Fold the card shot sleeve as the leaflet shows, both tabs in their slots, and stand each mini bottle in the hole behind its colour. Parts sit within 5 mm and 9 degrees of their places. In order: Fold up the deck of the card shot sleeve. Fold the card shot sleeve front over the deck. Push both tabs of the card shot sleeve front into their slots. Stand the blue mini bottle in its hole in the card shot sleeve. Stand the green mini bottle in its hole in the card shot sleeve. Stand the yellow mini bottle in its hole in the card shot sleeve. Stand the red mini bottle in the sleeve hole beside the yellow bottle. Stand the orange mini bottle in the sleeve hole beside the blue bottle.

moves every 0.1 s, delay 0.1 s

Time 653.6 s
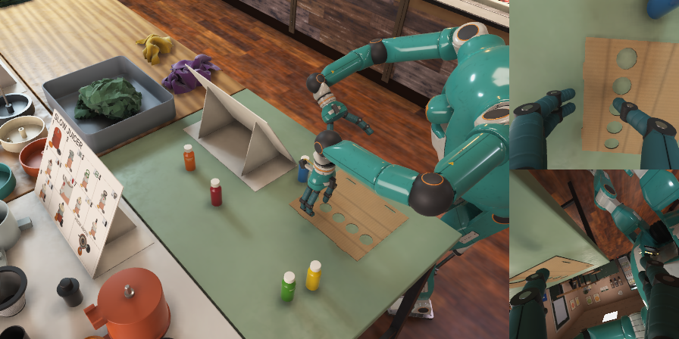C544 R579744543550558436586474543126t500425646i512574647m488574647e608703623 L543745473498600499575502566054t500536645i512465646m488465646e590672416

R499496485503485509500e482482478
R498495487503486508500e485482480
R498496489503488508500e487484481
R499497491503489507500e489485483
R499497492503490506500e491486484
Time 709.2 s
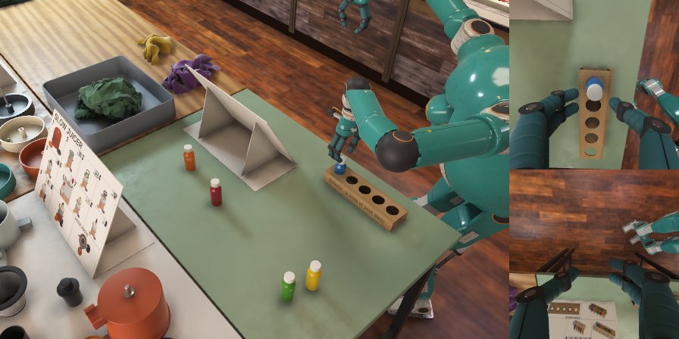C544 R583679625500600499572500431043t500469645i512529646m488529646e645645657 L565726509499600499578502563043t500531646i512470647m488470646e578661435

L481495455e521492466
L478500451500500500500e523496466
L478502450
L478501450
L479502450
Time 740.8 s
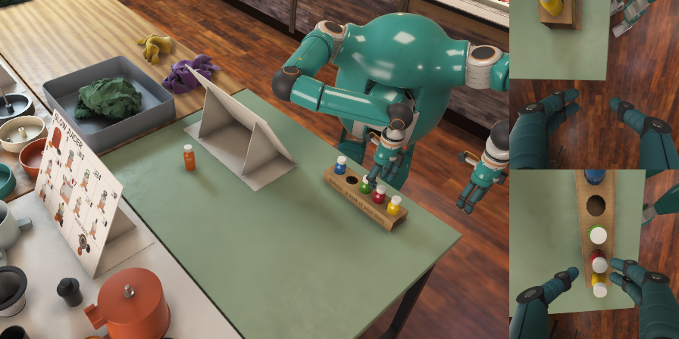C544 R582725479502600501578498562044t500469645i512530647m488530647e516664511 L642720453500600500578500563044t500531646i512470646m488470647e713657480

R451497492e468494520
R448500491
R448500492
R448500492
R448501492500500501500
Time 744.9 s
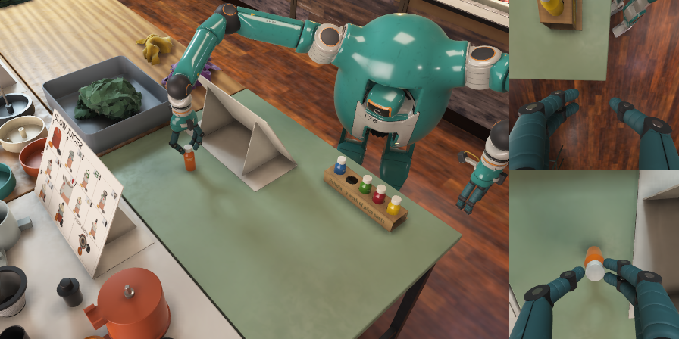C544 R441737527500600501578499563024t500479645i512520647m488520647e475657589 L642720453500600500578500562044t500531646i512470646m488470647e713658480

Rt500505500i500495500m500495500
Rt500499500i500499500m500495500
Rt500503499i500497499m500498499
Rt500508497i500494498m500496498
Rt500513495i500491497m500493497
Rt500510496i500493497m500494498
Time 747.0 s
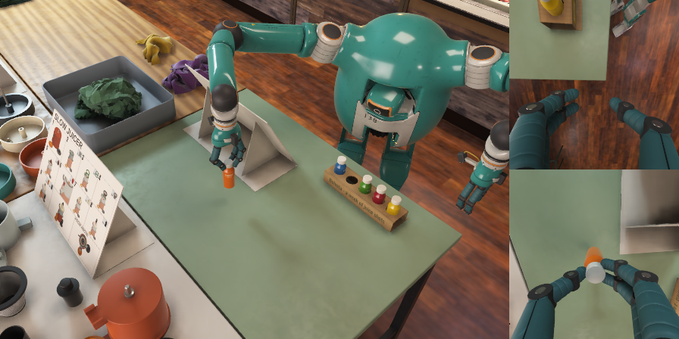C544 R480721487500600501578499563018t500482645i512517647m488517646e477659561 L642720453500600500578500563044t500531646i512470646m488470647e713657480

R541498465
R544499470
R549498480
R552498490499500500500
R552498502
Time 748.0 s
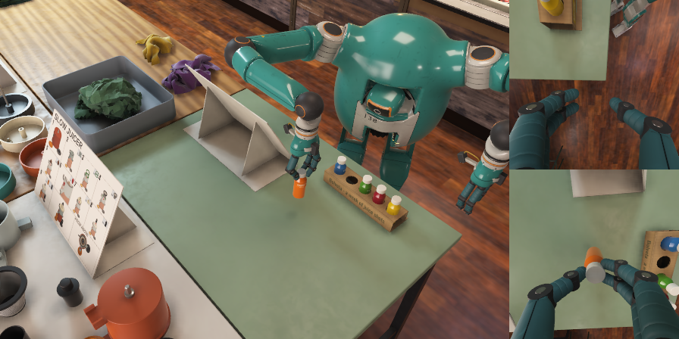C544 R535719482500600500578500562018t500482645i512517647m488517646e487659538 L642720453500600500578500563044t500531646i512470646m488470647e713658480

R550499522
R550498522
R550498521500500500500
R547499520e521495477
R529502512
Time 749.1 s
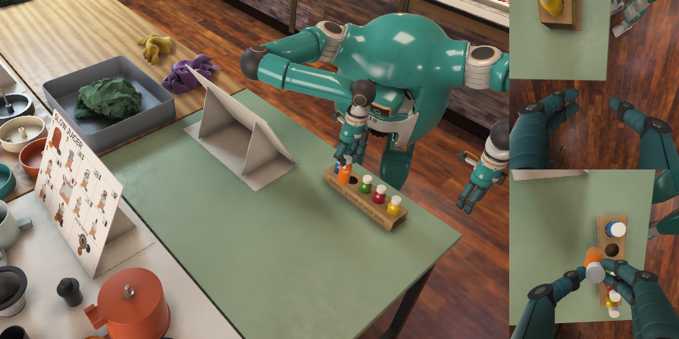C544 R565720494500600500578500563018t500482645i512517647m488517646e498658525 L642720453500600500578500562044t500531646i512470646m488470647e713657480

R518503516501500499500
R520505516
R516507513
R509508508
R503509504
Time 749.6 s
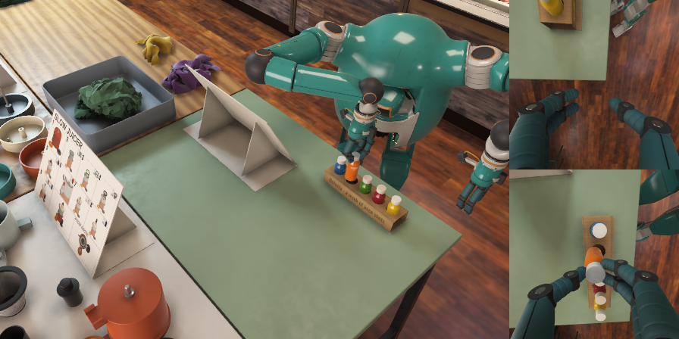C544 R573723501501600501578499563018t500482645i512517647m488517646e502660521 L642720453500600500578500563044t500531646i512470646m488470647e713657480

R501509502
R501511500
R501516499
R500520500
R500519500
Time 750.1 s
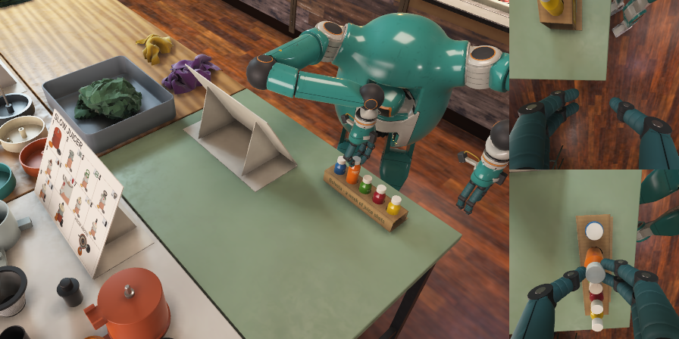C544 R574730501501600501578499563018t500482645i512517647m488517646e502665520 L642720453500600500578500563044t500531646i512470646m488470647e713657480

R500516500
R500511500
R500508500
hold
hold
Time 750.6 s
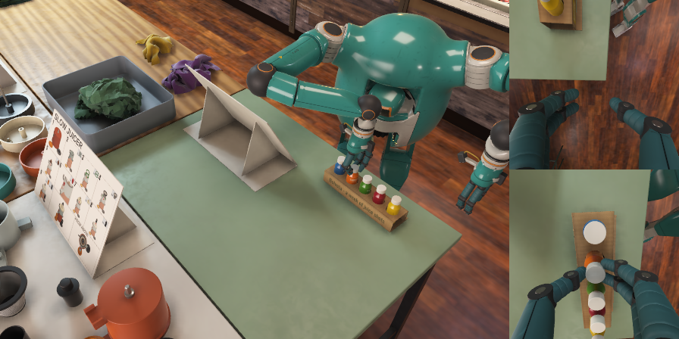C544 R574737501501600501578499563018t500482645i512517647m488517646e502669520 L642720453500600500578500563044t500531646i512470646m488470647e713657480

hold
Rt500506498i500495499m500495499
Rt500499500i500499500m500499500
Rt500498500i500501500m500501500
Rt500498500i500503500m500503500
Rt500497500i500504500m500504500
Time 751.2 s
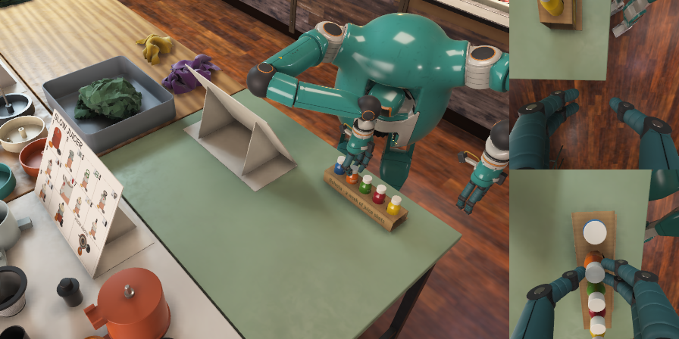C544 R574737501501600501578499563022t500479645i512519647m488518647e502669520 L642720453500600500578500563044t500531646i512470646m488470647e713657480

Rt500493500i500508500m500508500
Rt500490500i500510500m500510500
hold
Rm500505500
hold
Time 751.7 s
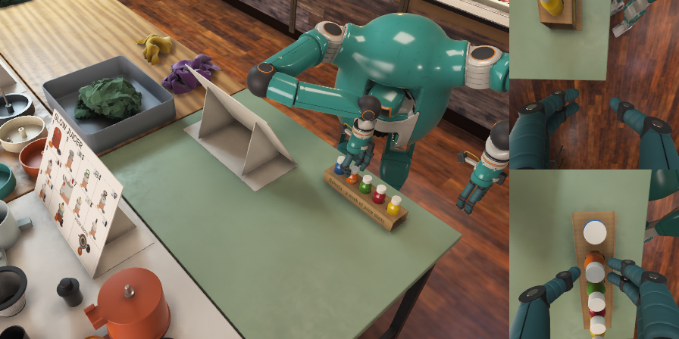C544 R574737501501600501578499563042t500470646i512529647m488528647e502669520 L642720453500600500578500563044t500531646i512470646m488470647e713657480

hold
R500499500
R500492500
R500481500
R498475501e498481504
R495473502
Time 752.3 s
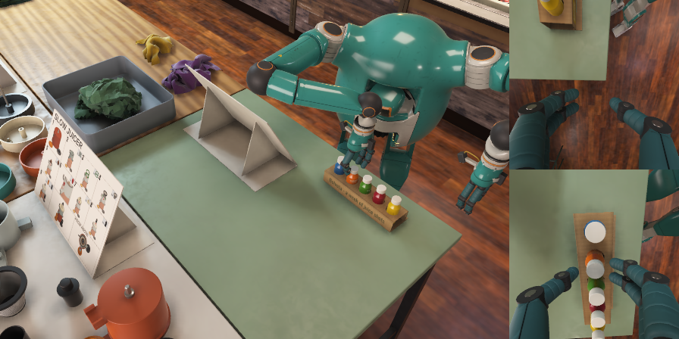C544 R573730501501600501578499563044t500469645i512530647m488529647e502664521 L642720453500600500578500563044t500531646i512470646m488470647e713657480

R487472505
R477472509
R469472511
R466473512
R474480510
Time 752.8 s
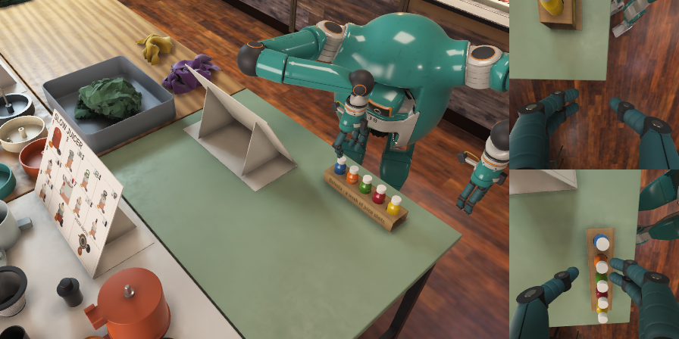C544 R560714506501600500578499562044t500469645i512530647m488529647e491655534 L642720453500600500578500563044t500531646i512470646m488470647e713657480

R489492505
R498499500
R500500499
hold
hold
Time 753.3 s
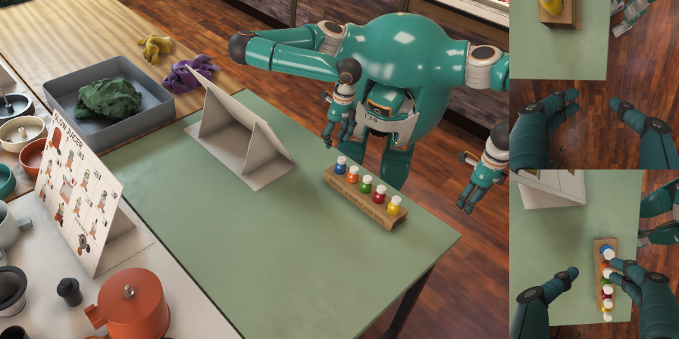C544 R557712508501600501578499563044t500469645i512530647m488529647e489653537 L642720453500600500578500563044t500531646i512470646m488470647e713657480

hold
hold
hold
hold
hold
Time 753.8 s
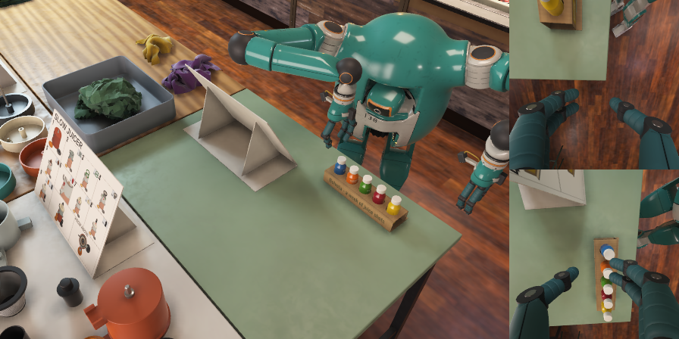C544 R557712508501600501578499563044t500469645i512530647m488529647e489653537 L642720453500600500578500563044t500531646i512470646m488470647e713657480

hold
hold
hold
hold
hold
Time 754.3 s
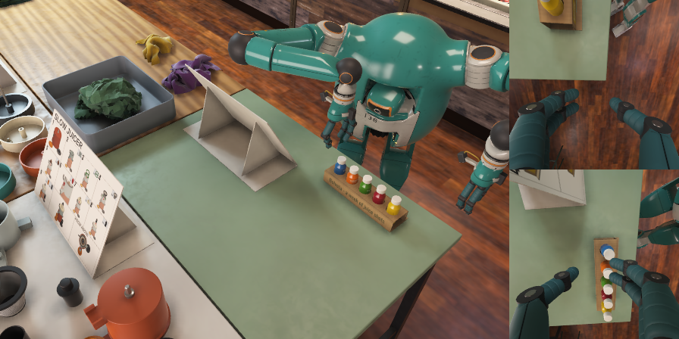C544 R557712508501600501578499563044t500469645i512530647m488529647e489653537 L642720453500600500578500562044t500531646i512470646m488470647e713657480

done
